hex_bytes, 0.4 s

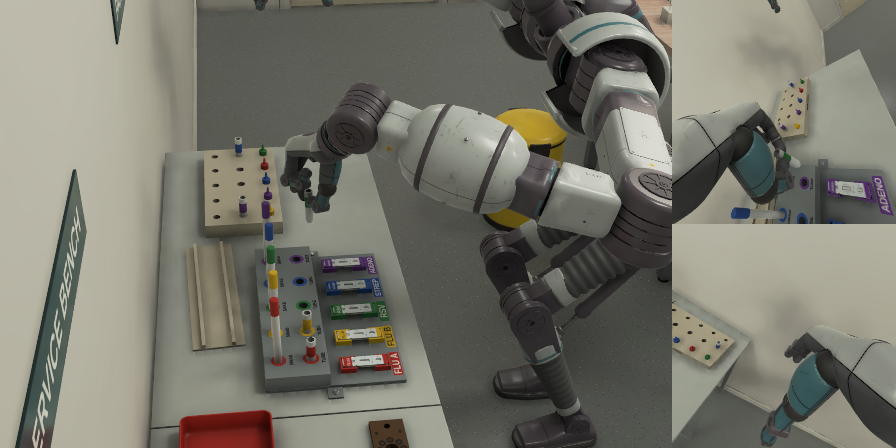R -81 731 1902, 0 100 0, -99 0 -11, 119, tips 21 -14 152, 30 130 154, 6 130 155. L -44 880 1344, -16 99 -5, 60 6 -80, 1, tips 24 -41 133, 27 -71 136, 9 -55 82. Camera 1014, 1 57 82, 100 -1 0

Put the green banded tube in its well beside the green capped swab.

7FF80080080080080000080080080080080080080080080071BC5783C81580F868FEB800800800800800800800800800
